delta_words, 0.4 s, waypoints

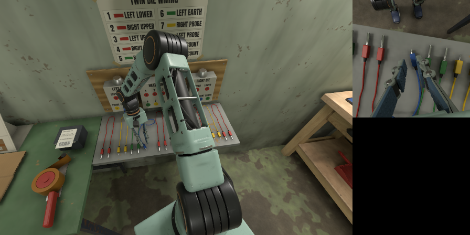R -175 706 468, 15 96 -25, -83 -1 -56, 23. Camera 749, 0 74 67, 100 0 0

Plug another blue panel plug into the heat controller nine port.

R right 1 down 16 away 1 tipaway 0 close 23
